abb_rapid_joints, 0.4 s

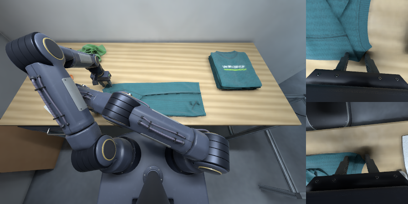R joints -71 89 -17 44 8 69 63, 311 335 815, 1 -6 -100, 0 100 -6, 45. L joints 8 44 -12 88 -11 44 -9, 511 325 815, 1 -6 -100, 0 100 -6, 43. Torso joints 499. Base. Head 0 63. Camera 35 2 1492, 45 0 -89, 0 -100 0
T_ROB_R: MoveAbsJ [-70.5,89.0,-17.0,44.2,8.3,69.1,62.5], vmax, fine, tool0;
T_ROB_R: g_MoveTo 44.6;
T_ROB_L: MoveAbsJ [8.1,44.5,-12.2,87.9,-11.0,43.6,-9.1], vmax, fine, tool0;
T_ROB_L: g_MoveTo 43.3;
Set_torso [498.6];
Set_base [0.0,0.0,0.0];
Set_head [0.1,63.0];

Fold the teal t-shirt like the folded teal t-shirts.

T_ROB_R: MoveAbsJ [-70.5,88.3,-16.8,46.1,8.4,67.4,62.1], vmax, fine, tool0;
T_ROB_R: g_MoveTo 34.5;
T_ROB_L: MoveAbsJ [7.4,44.8,-12.6,88.3,-11.4,43.0,-8.4], vmax, fine, tool0;
T_ROB_L: g_MoveTo 32.7;
Set_base [0.0,-0.1,0.0];
